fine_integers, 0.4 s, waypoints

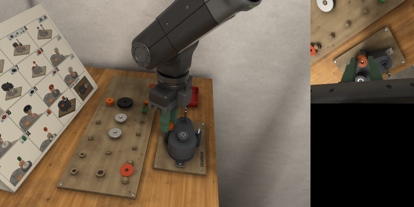R 505 54 64, 0 0 -100, 34 -94 0, 24. Camera 128 360 498, 65 -45 -61, -56 -83 2
50494,5410,6352,-30945,-5365,-17,2369

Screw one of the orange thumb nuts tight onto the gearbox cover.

50455,5417,6382,-30314,8276,1,0
